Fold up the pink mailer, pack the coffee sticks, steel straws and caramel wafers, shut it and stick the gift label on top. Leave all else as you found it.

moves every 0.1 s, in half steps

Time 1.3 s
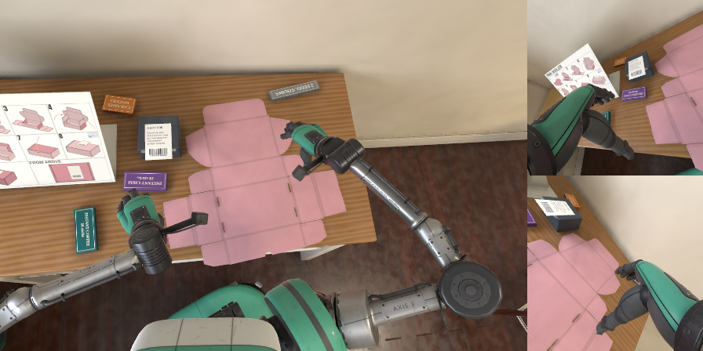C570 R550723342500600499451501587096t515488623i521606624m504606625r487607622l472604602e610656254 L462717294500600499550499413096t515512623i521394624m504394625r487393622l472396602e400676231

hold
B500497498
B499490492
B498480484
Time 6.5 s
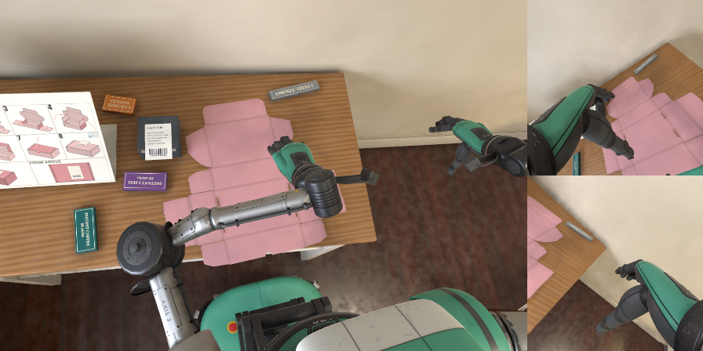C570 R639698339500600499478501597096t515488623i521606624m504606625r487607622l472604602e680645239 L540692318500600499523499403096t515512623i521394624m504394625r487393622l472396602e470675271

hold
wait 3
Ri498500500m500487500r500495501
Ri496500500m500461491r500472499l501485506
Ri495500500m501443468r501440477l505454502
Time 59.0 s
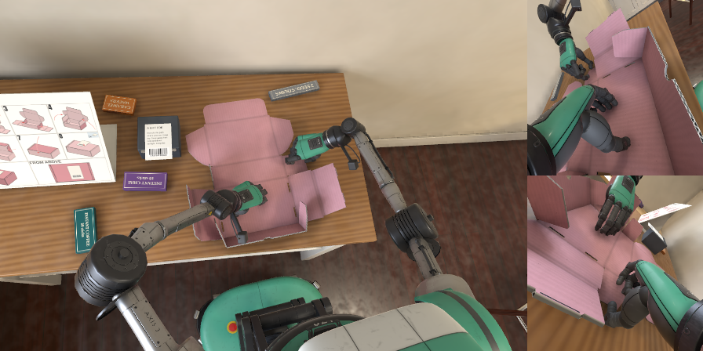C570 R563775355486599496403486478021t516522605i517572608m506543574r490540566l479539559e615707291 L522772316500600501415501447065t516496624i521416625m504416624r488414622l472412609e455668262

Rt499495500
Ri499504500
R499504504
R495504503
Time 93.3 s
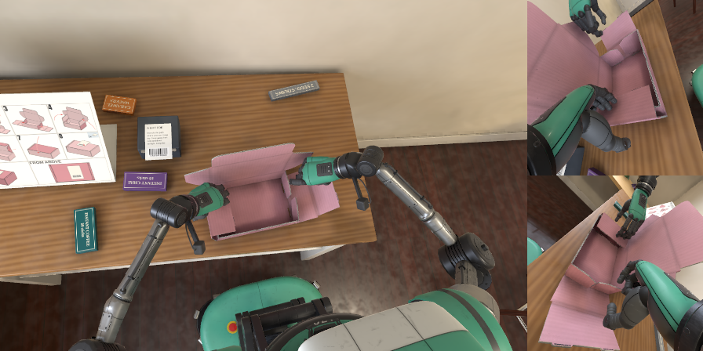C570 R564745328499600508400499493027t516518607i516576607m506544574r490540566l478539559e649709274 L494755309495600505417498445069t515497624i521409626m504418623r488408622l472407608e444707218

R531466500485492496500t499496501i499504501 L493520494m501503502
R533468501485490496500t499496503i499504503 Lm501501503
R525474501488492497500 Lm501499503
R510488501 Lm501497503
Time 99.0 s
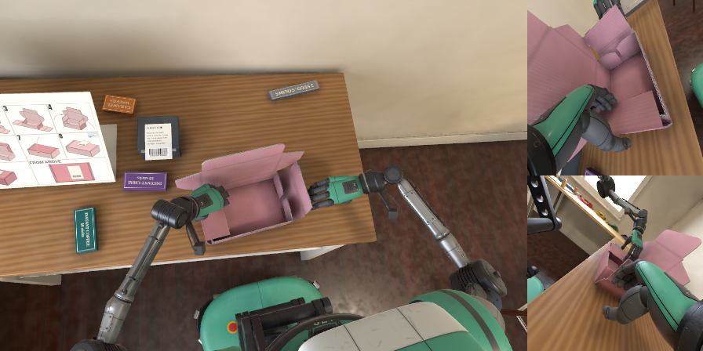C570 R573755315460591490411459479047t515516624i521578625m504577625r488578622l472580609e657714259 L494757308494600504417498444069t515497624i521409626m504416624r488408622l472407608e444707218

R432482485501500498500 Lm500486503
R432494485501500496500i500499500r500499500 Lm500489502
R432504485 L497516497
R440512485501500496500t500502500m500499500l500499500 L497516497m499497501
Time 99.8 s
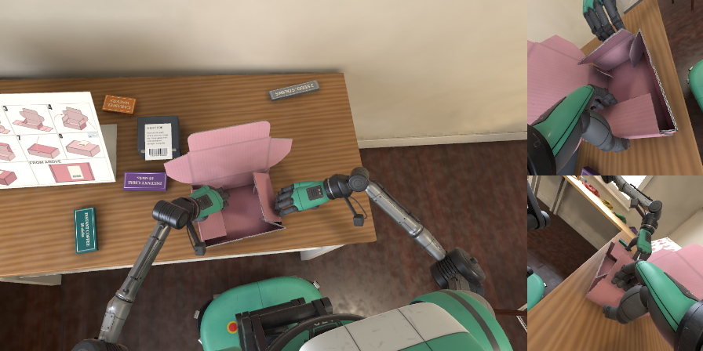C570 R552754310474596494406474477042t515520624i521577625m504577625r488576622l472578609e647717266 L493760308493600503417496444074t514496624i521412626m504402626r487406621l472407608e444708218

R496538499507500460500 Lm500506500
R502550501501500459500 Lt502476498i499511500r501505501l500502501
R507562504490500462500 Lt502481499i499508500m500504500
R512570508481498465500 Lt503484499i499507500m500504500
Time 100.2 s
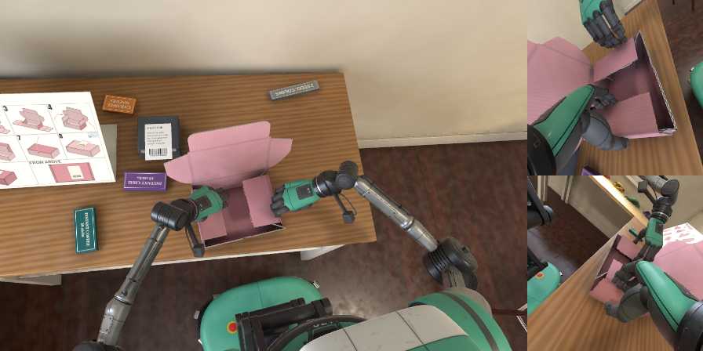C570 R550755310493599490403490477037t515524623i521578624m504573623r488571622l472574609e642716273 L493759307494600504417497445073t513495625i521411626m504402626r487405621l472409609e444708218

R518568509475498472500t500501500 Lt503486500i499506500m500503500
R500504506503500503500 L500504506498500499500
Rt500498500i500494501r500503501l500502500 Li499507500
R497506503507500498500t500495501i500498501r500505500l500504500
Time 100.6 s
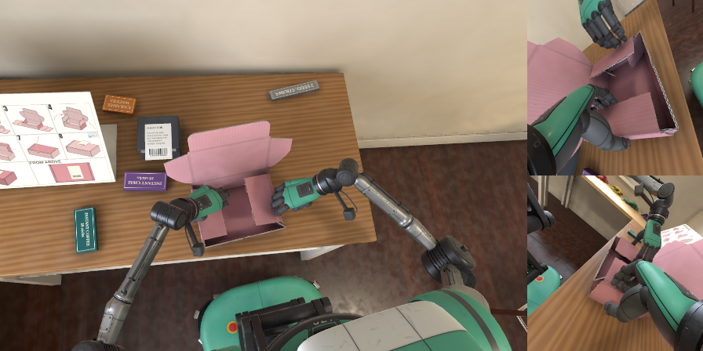C570 R550754310490599489404487477034t515523623i521573625m504573624r488572622l472574609e642716273 L493759308494600505417498445074t515496625i521412625m504403626r487407621l472409609e444708217

Rt500494501l500504500
Ri500503501l500503500
Rt500505500i500502500m500498501r500493500l500494500 Li500505500m500501500r500505500
Rt500512500m500492501r500488500l500488500 Lt501485500
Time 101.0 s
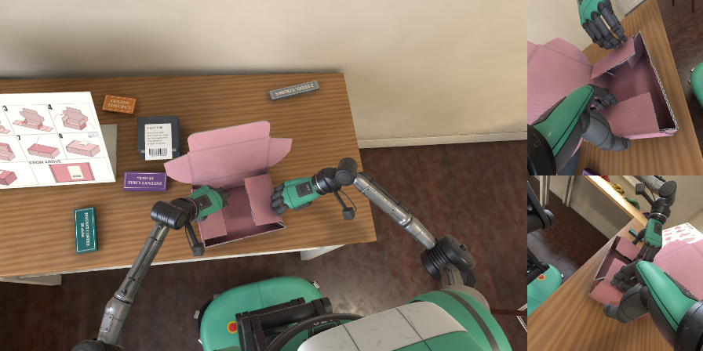C570 R550754310491599489403489476036t515521624i521572625m504572624r488572622l472574609e641716274 L493759308494600505417498445074t515496625i521412625m504403626r487406621l472409609e444708218

Rt500512500m500490501r500488500l500488500
Rt500501500i499500501m500500501r500499500l500499500
Rt501508497i499495500m500503500 Lt501486500
Rt502519492i499489498m500501498
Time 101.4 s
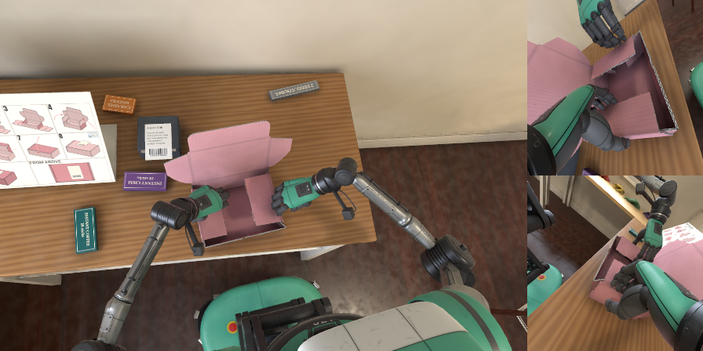C570 R550754310491599489403489476022t516532623i521570625m504567624r488567622l472570609e641716274 L493759308494600505417498445074t514496625i521412625m504403626r487406621l472409609e444708218

Rt503531486i499483496m500496498
Rt503523489 Li499504500
Rt501511495
Rt500499502i500493498m500501501
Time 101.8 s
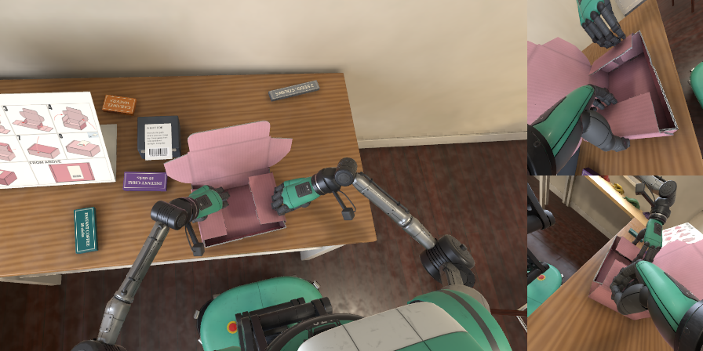C570 R550754310491599489403489476000t518555614i521562623m505562622r488564620l472570609e641716274 L493759308494600505417498445074t514496625i521412625m504403626r487406621l472409609e444708218

Rt499492504i500497499m500504501
Rt499486507i500502501m500506502
Rt498480508i500506502m499508503
Rt498481506i500508502m499509503
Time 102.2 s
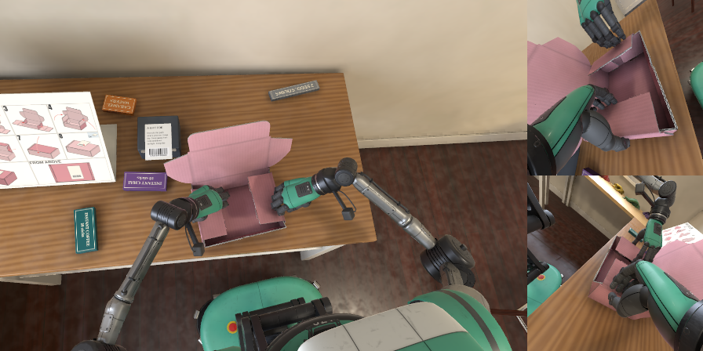C570 R550753310491599489403489476012t516539621i521565624m504566623r488567621l472570609e641716274 L493759308494600505417498445074t514496625i521412625m504403626r487406621l472409609e444708218

hold
hold
Rt500498500
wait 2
Lt501487500r501505501
hold
Lm499501500
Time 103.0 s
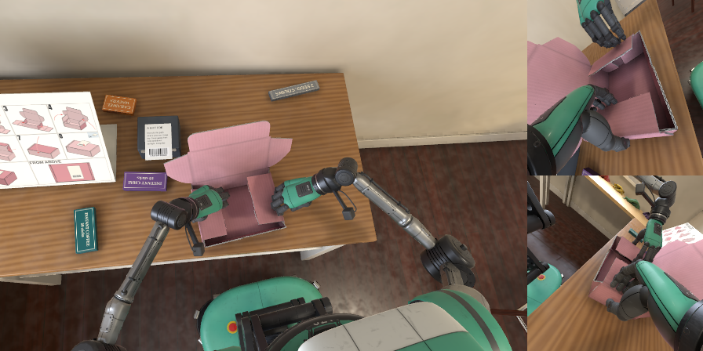C570 R550754310491599489403489476023t515530623i521568624m504568623r488568622l472570609e641716274 L493759308494600505417498445074t514496625i521412625m504403626r487406621l472409609e444708218

hold
hold
Lm500501500
hold
hold
hold
hold
hold
hold
hold
hold
hold
hold
hold
hold
hold
hold
Lt500488500
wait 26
R503516503
hold
R503512503
R503510503
R501508502
hold
R501508502m500503501
hold
R501506502
hold
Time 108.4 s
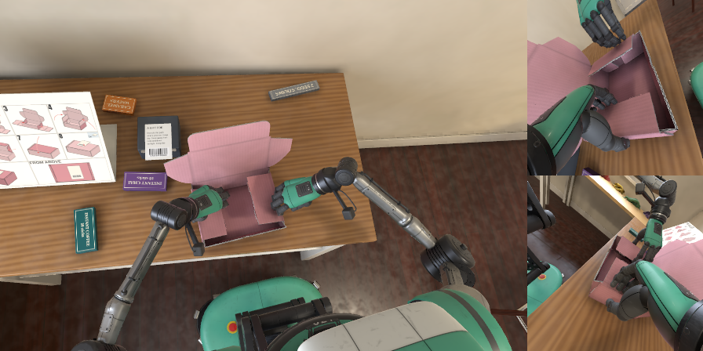C570 R550753310492599489403490476024t515530623i521568624m504569624r488568622l472570609e641716274 L493759308494600505417498445074t514496624i521412625m504403626r487406621l472409609e444708218

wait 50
R501510502
R501516502
R501522502
R503526503
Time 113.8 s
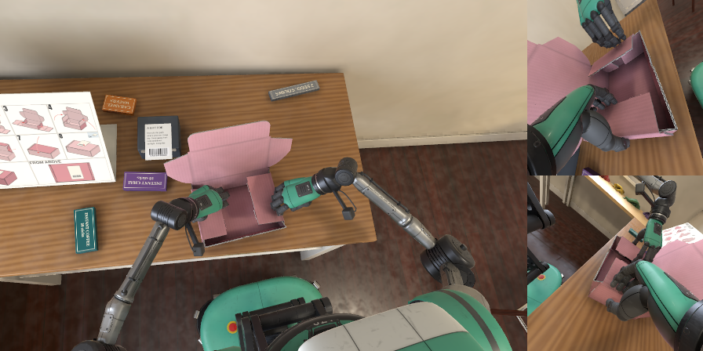C570 R550754310491599489403489476023t515530623i521568624m504568623r488568622l472570609e641716274 L493759308494600505417498445074t514496624i521412625m504403626r487406621l472409609e444708218

R503532503
R503534503i500502501
R505536504t500502500m500503502
R505538504t501503499i500501501
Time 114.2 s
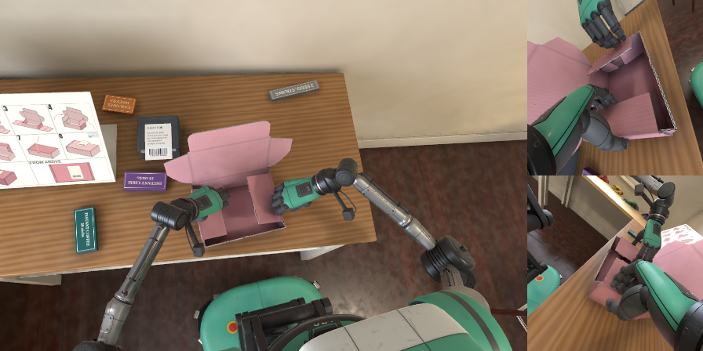C570 R549754310490599489404487476022t515530623i521567623m504567623r488567621l472570609e641716273 L493760308494600505417498445074t513496624i521412625m504403626r487407622l472409609e444708218

Rt501504499m500503502 Lt502489500i500504500m501501500r500504500
R505540504t501504499i500501501 Lt502490500
Rt500504499i499500501m500503502
hold
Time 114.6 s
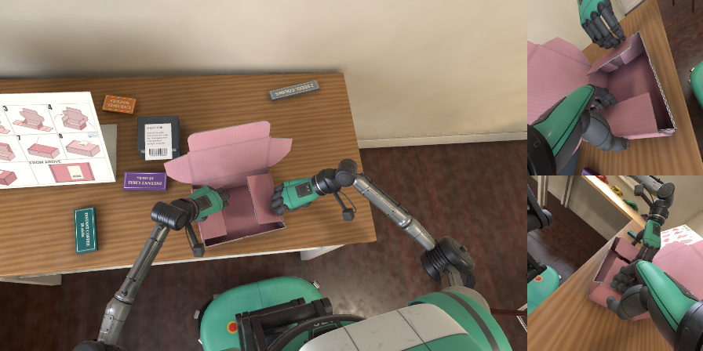C570 R549754310489599490404487476017t516535622i521566623m504566622r488566621l472570609e641716273 L493760308494600505417498445074t513496624i521412625m504403626r487406621l472409609e444708218

Rt500503499i499500501m500503502 Lt503491500i500503500
Rt500504499i500499501 Lt503492500m499500500
Rt500504499m500503502 Lt503493500
Rt500504499i500498501m500502502 Li500502500
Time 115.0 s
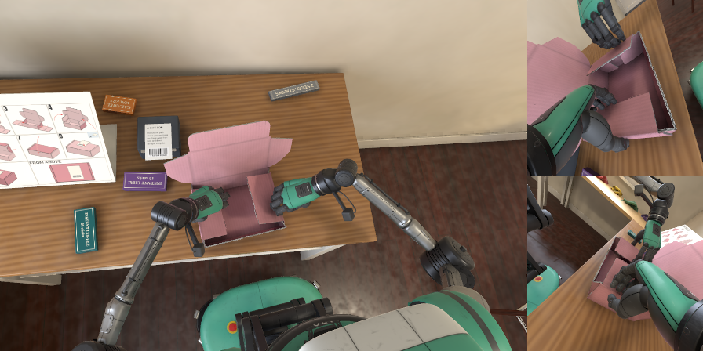C570 R549754310489599490404487477012t516539621i521566623m504566622r488566621l472570609e641716273 L493760308494600505417498445074t513496624i521412625m504402626r487406621l472409609e444708218

Rt501503499 Lt503495500i500501500
Rt501503499i499497501 Lt502496500m500499500
Rt501503499m500502502 Li500500501
R509540505t500504499i499497501 Lt502497501
Rt500504498i499496500 Lt502496501
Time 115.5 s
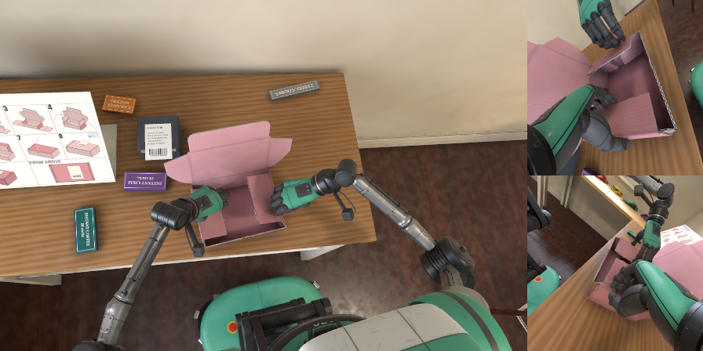C570 R549754310489599489404487477007t517543619i521565623m504565622r488565620l472570609e641716273 L493760308494600505417498445076t514497624i521410626m504402626r487406621l472409609e444708218

Rt500504498m500502501 Lt502492501i500503500m500501500
Ri499495500 Lt502486500i500506500m500503500
Rt500503499m500501502 Lt502477499i500510500m500505500
Ri500494500m500501502 Lt503470497i500513499m500507500r501505501
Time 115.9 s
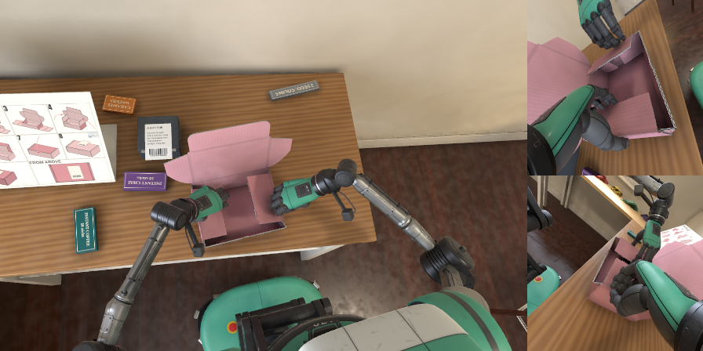C570 R549754310489599489404487477002t517548617i521564622m504564622r488564620l472570609e641716273 L493760307494600504417497445072t513494625i521412626m504403625r487407621l472409609e444708218

Rt500503499 Lt503475498i500512500m500505500
Rt501503498i500494499m500501501 L500502506t503480499i499509500m500504500
R511542505t501503498i499494499 Lt503486499i499507500m500502500r500502500
Rt501503498i499493499m500501501 Lt503490500i499504500m500501500r500501500
Lt503493500i499503500m500499500
Rt500503499i499492499m500501501 Lt503495500i499502500
Rt500503499 Lt503496500i500502500
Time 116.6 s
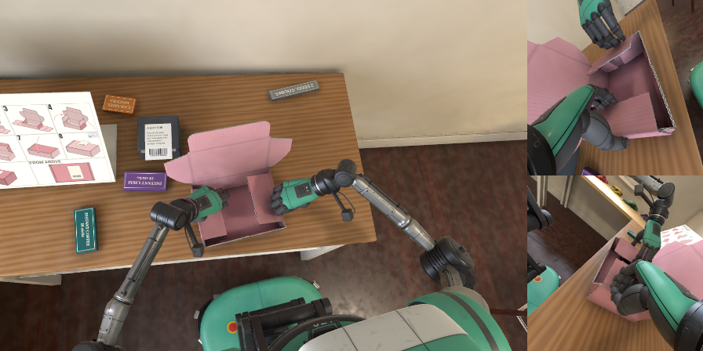C570 R548754310489599490404487477000t518552615i521563622m504563621r488564620l472570609e641716273 L493759307494600504417498445073t514495624i521411626m504402625r487407622l472409609e444708218

Rt500504498i499491498m500500501
Lt502496500
Rt500501499i500492499m500501501
Rt500494503i500497500m500504502 Li499501500m500499500
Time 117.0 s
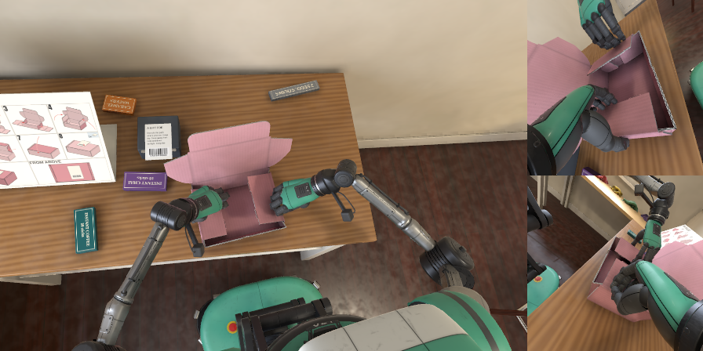C570 R548754310489599490404487477000t517553614i521563622m504562621r488563620l472570609e641716273 L493759308494600504417498445074t514496624i521411626m504402625r488408622l472409609e444708218

Rt499486506i500501502m500506503 Lt502496500
Rt499484507i500503502m500507503 Lt502497500
Rt500501500i499496500m500503502
Rt502516492i499490498m500500501 Lt502496501
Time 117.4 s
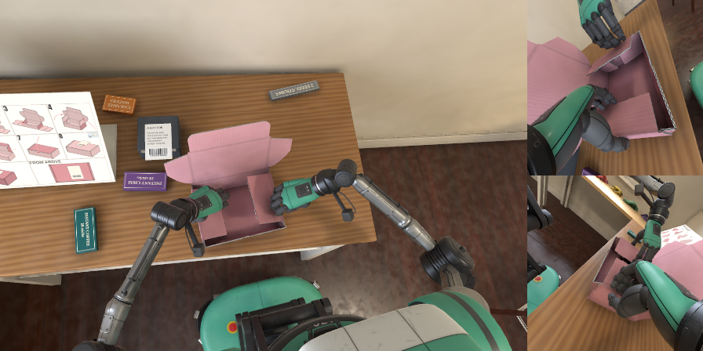C570 R549754310489599490404487477006t517544619i521565622m504564622r488565620l472570609e641716273 L493759308494600504417497445075t514496624i521411625m504402625r488408622l472409609e444708218

Lt502495501
R511542505t501510495m500500501 Li500502500
Rt500501500i500492499 Lt502492500i500504500m500501500
Rt499492504i500496501m500504502 Lt503487500i500506500m500503500
Rt498486506i500501502m500506503 Lt503483499i500508500m500504500r499501500
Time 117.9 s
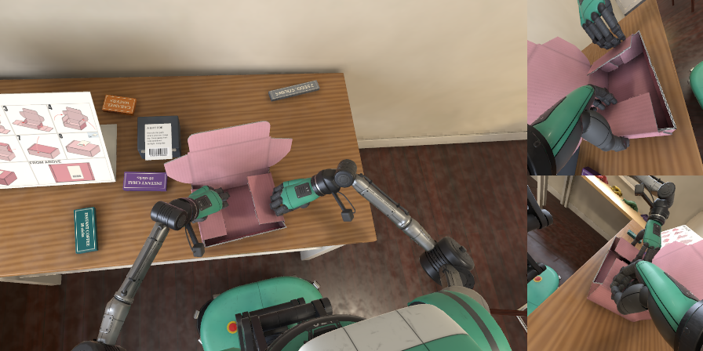C570 R548754310489599490404487477000t518553615i521563622m504562621r488564620l472570609e641716273 L493759308494600504417497445073t514495624i521411625m504402625r488408622l472409609e444708218

Rt498480507i500505502m500508503 Lt503486500i500506500m500502500
Rt499491504i500501502m500506503 Lt502490500i500504500
Rt502510495i499493499m500501501 Lt502493500i500503500m500499500
Rt503522489i499489498m500498500 Lt502495500i500502500
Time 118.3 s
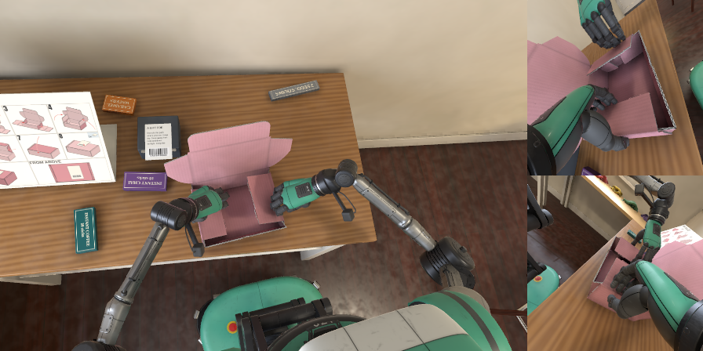C570 R549754310489599490404487477010t516540620i521565622m505564622r488566620l472570609e641716273 L493759307494600504417497445072t514495624i521411625m504403625r487408622l472409609e444708218

Rt502518491 Lt502496500i500501500
R511540505t501507497m500500501 Lt502497500m500499500
Rt500499501i500492499 Lt502497500i500501500r501500500
R513542506t499492504i500496500m500504502 Lt502498500
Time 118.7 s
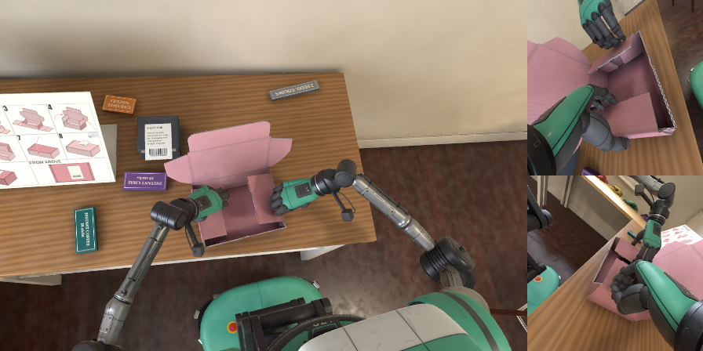C570 R549754310489599490404487477000t518554614i521563622m505562621r488564620l472570609e641716273 L493759308494600504417497445074t514496624i521411625m504402625r487408622l472409609e444708218

Rt498485507i500501502m500506503 Li499500500
Rt498484507i500503502m500507503
R511542505t500501500i499495501m500503502
Rt502516491i499490498m500499500 Lt501498500
